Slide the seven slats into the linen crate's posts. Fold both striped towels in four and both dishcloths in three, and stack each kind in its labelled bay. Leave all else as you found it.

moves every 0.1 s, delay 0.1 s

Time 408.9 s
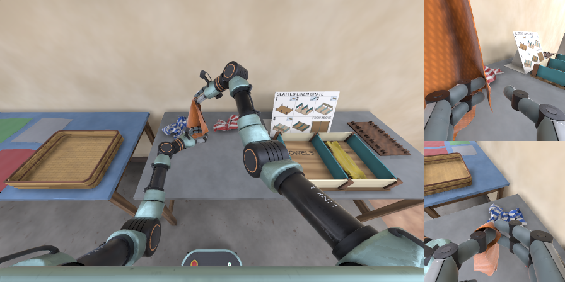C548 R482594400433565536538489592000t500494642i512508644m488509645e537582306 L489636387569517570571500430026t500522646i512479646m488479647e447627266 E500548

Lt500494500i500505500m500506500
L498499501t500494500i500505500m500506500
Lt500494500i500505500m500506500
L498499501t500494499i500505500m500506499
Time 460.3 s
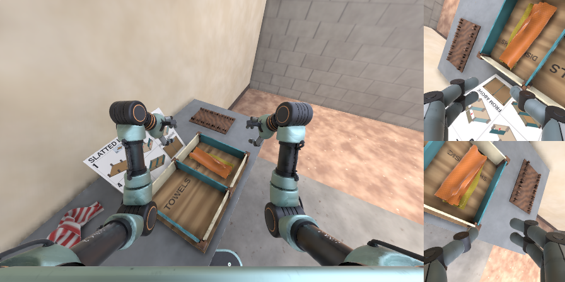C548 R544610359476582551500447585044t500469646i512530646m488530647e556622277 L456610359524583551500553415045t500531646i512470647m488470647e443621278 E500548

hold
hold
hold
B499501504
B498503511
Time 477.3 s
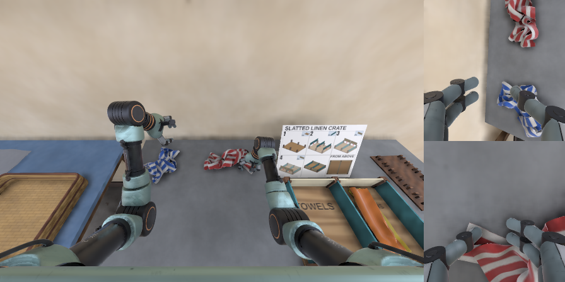C548 R550679355486599504405485529033t500474645i512524646m488524646e559624273 L456610359524582551500553415045t500531646i512470647m488470647e442621277 E500548

R501501499499499496500t500515495i500488496m500488496
R500501500499502496500t500521492i500482494m500482494
R500500501499506496500t500515495i500487496m500487496
R500500501499510496500t500489505i500509503m500509503
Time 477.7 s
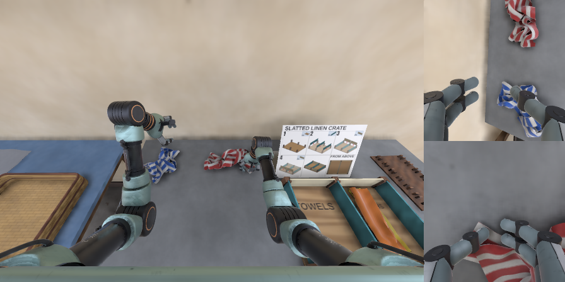C548 R551680355492600502404491528009t500488641i512514643m488514643e557624274 L456610359524582551500553415045t500531646i512470647m488470647e442621277 E500548

R500499502499512497500m500513505
R501499502499514498500
R502500502500514499500
R502501501500514499500t500496501
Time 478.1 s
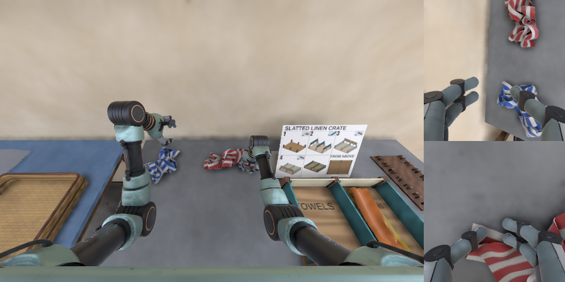C548 R551680356496600502410496543024t500479645i512521646m488520646e555623275 L456610359524582551500553415045t500531646i512470647m488470647e442621277 E500548

R501501500500510499500
Rt500496501
R500501499499501500500t500496501
Rm500501500
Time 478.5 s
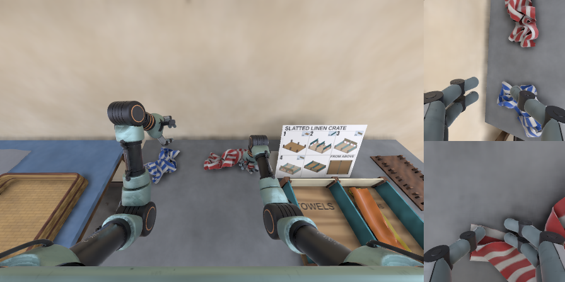C548 R551680357498600502417497556027t500478645i512522646m488522646e555622276 L456610359524582551500553415045t500531646i512470647m488470647e442621277 E500548

R500500499500500500500t500496501
hold
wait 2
Rt500501500i500498500m500498500
R501501499t500505500i500496500m500496500
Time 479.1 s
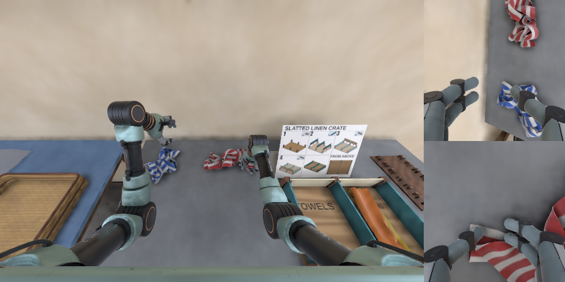C548 R551680357498600501417498556029t500476646i512522646m488522646e555622276 L456610359524582551500553415045t500531646i512470647m488470647e442621277 E500548

Rm500496500
Rt500502500i500499500m500499500
Rt500514495i500490497m500490497
R499501500t500524489i500482493m500482493
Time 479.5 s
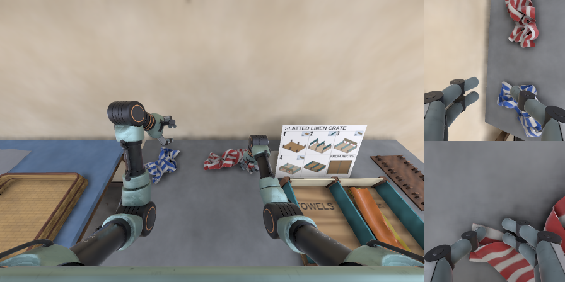C548 R552680357498600501417498556022t500480645i512519646m488519646e555622276 L456610359524582551500553415045t500531646i512470647m488470647e442621278 E500548

Rt500523489i500482493m500482493
Rt500511495i500489496m500489496
Rt500483508i500511505m500512505
R501499500t500479509m500516506
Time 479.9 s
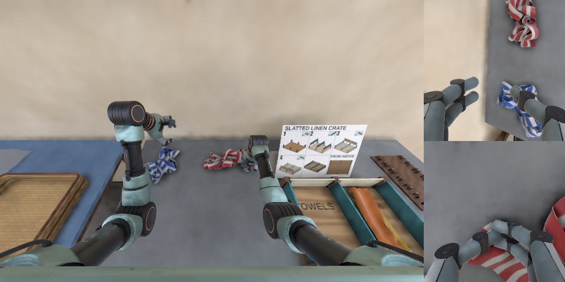C548 R551680357498600501417498556000t500498638i512505642m488504641e555622276 L456610359524582551500553415045t500531646i512470647m488470647e442621277 E500548

R501500500501500501500t500484507m500513505
Rt500494502m500505502
Rm500502501
R500500499
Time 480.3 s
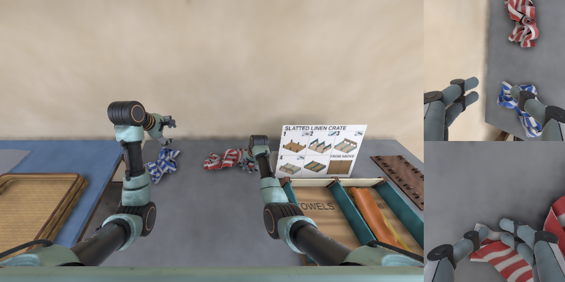C548 R551680357497600502417496556016t500483645i512516646m488517647e555622276 L456610359524582551500553415045t500531646i512470647m488470647e442621277 E500548

Rt500497501
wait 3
Rt500503500i500496500m500496500
R500502499t500504500m500495500
Rt500505500i500495500m500494500
Rt500505500i500495500m500495500
Rt500505500i500495500m500495500
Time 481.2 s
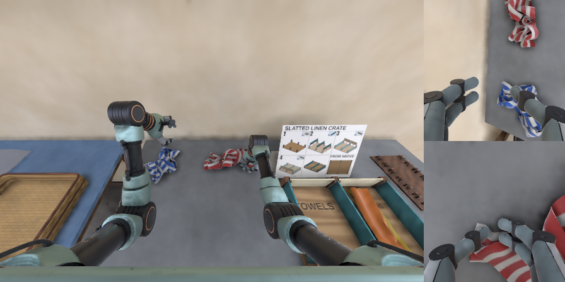C548 R551680357497600502417496556011t500485645i512513646m488513647e555622276 L456610359524582551500553415045t500531646i512470647m488470647e442621278 E500548

Rt500505500i500495500m500495500
Rt500504500i500495500m500495500
Rt500504500i500495500m500495500
Rt500504500i500495500m500495500
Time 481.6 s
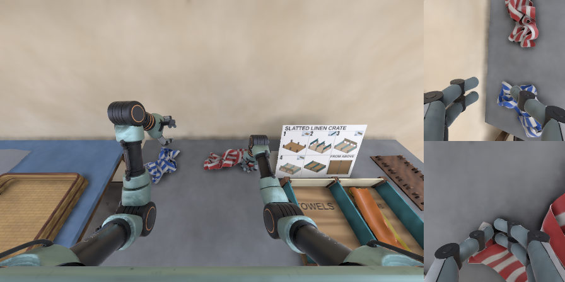C548 R551680357497600502417496556000t500491645i512507647m488507647e555622276 L456610359524582551500553415045t500531646i512470647m488470647e442621277 E500548

Rt500505500i500495500m500495500
Rt500505500i500496500m500495500
Rt500506500m500499500
R501502499t500512494i500490495m500490495
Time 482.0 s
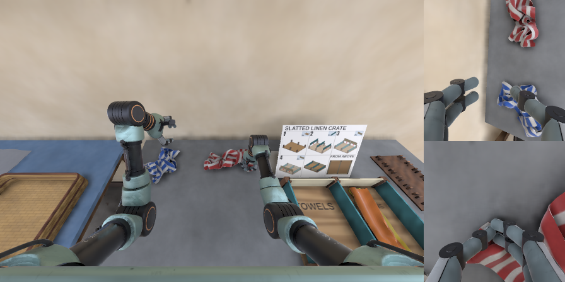C548 R551679357497600503417496556000t500493647i512503648m488505648e555622276 L456610359524582551500553415045t500531646i512470647m488470647e442621278 E500548

R501499499t500523486i500481490m500480490
R500495499t500530479i500474485m500473485
R500491499m500476486
R500488499t500523484i500478486m500485490
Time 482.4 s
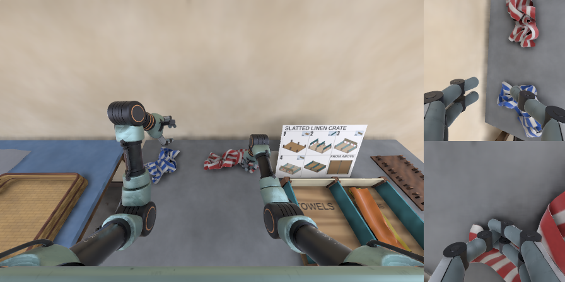C548 R551678357497600502417496556000t500502642i512498646m488494643e555622276 L456610359524582551500553415045t500531646i512470647m488470647e442621277 E500548

R500489499t500521485i500480487m500486491
R500490500
R500494500t500492503i500507502m500510504
hold
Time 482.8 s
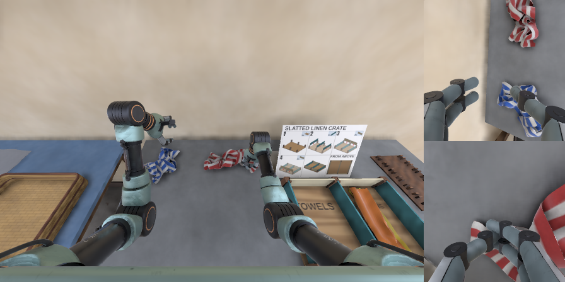C548 R551674357497600502417496556000t500502642i512497645m488494643e555622276 L456610359524582551500553415045t500531646i512470647m488470647e442621277 E500548

hold
R500499499
Rt500496501i500502500m500506502
Rt500495502i500503501
Ri500503501m500507503
Rt500494502
Ri500504501m500508503
hold
Rt500494502
Rt500494501
hold
Rt500494502m500509504
R500498499500501500500t500487503i500511503m500516505
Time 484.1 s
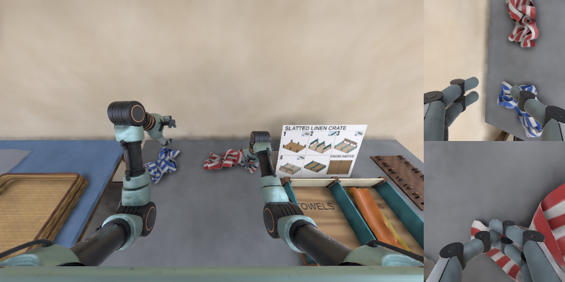C548 R551674357497600502417496556000t500500641i512501645m488497643e555622277 L456610359524582551500553415045t500531646i512470647m488470647e442621277 E500548

R500497500t500473504i500523503m500529506
R500495501500503500500t500464504i500529503m500535506
R500494501500504499500t500468503i500527501
R501492501500505499500m500520500
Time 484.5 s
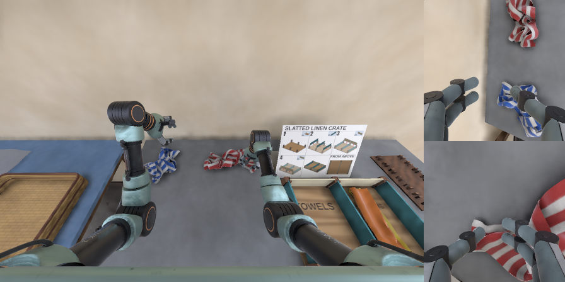C548 R552673358497600502419497559034t500472645i512523648m488523648e555622277 L456610359524582551500553415045t500531646i512470647m488470647e442621277 E500548

R501491501500506500500t500494500i500509499m500510499
R501490502499506500500t500499500i500502499m500505499
R501490502499506499500t500501500m500500499
R501490502499507499500
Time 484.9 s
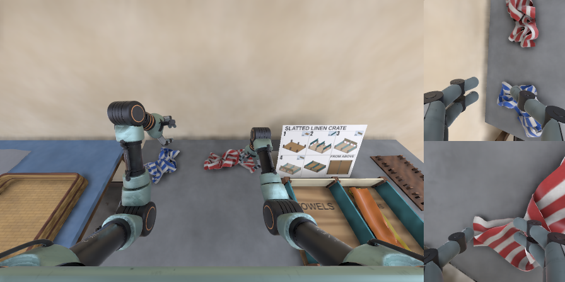C548 R552669359498600501424498565056t500463645i512535647m488536648e555621278 L456610359524582551500553415045t500531646i512470647m488470647e442621277 E500548

R501490502500507499500t500502500
R501490502500506500500i500499500m500499500
R501490502499506500500
R502491502499505499500
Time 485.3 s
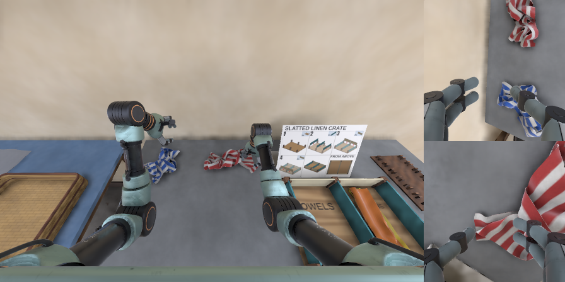C548 R552665360499600501431499572053t500464645i512534647m488535647e555619280 L456610359524582551500553415045t500531646i512470647m488470647e442621277 E500548

R501492501500505499500t500501501
R500494500500504500500m500499500
R500496500i500499499
R501498500500501500500t500501500
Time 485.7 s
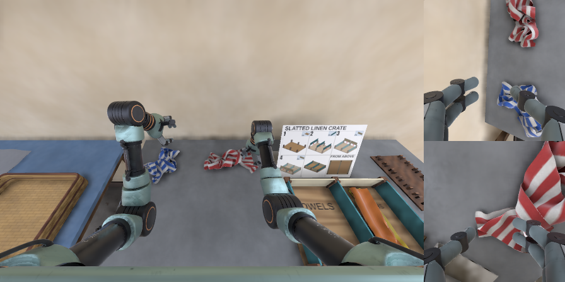C548 R553662360500600500436500576052t500465646i512534647m488534647e555618282 L456610359524582551500553415045t500531646i512470647m488470647e442621277 E500548

hold
R500499499
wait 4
R500500499500501500500t500501500m500499499
R501500499500502500500t500509498i500494499m500493498
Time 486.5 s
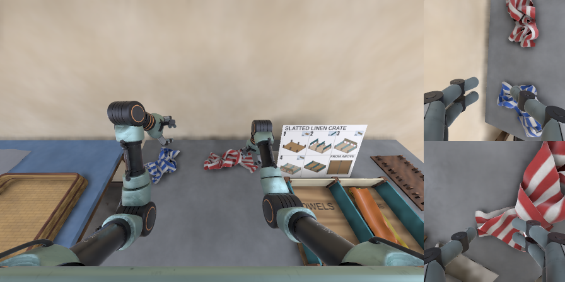C548 R553662361500600500436500577051t500466646i512533646m488534647e555618282 L456610359524582551500553415045t500531646i512470647m488470647e442621277 E500548

R502499499500503500500t500503500i500497500m500496500
R502499499500505500500t500508498i500494499m500494499
R502500499501506500500t500517495i500486497m500486497
R503500499501507500500t500503500i500497500m500497500
